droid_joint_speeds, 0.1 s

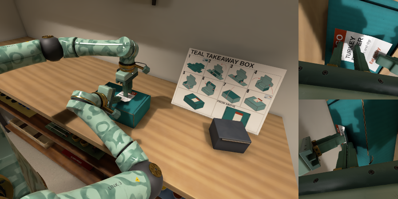R joints 62 9 -75 113 34 -108 11, 511 68 105, 84 25 -48, -46 -13 -88, 0. L joints 96 15 -85 67 124 -114 15, 584 87 96, 0 0 -100, -96 -27 0, 24. Torso joints 301. Base. Camera 174 -379 523, 62 50 -60, 66 -74 6

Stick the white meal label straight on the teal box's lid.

[0.00, 0.00, 0.00, 0.00, 0.00, -0.01, 0.00, 1.00, 0.00, 0.00, 0.00, 0.01, 0.00, 0.00, 0.01, 0.78, -0.001, 0.000, 0.000, 0.00]
